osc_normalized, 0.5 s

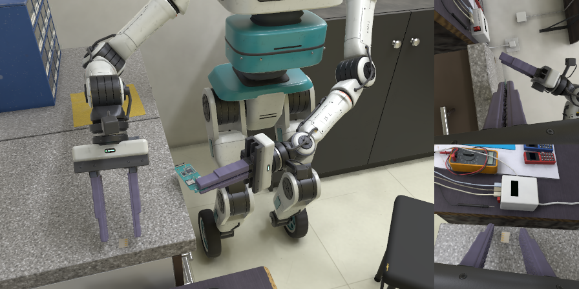R 556 -503 33, 57 -6 -82, -9 -100 0, 48. L 476 -328 35, 26 -97 0, 0 0 100, 3. Camera 1064 -457 581, -78 21 -59, 27 96 -1

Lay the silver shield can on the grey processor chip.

[0.018, 0.001, -0.064, 0.000, 0.001, 0.007, 0.37, 0.000, 0.000, 0.000, 0.000, 0.000, 0.000, 1.00]
